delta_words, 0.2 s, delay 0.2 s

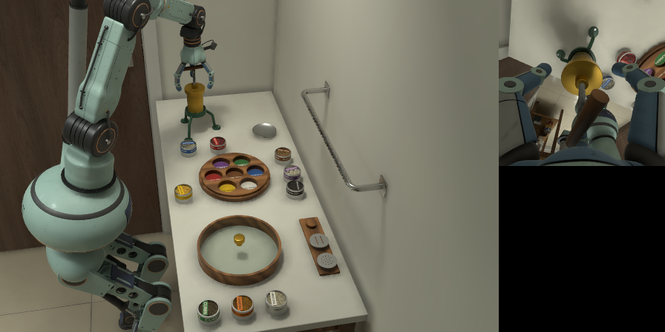R -180 1039 1798, 0 100 0, 17 0 -99, 104, tips 0 -58 146, 51 28 147, -55 32 146. Base. Camera 1247, 1 62 78, 100 -2 0

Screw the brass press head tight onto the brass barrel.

R left 1 up 84 near 1 tipaway 2 tipright 1 close 3t500501500i500500500m504498500 B500500500
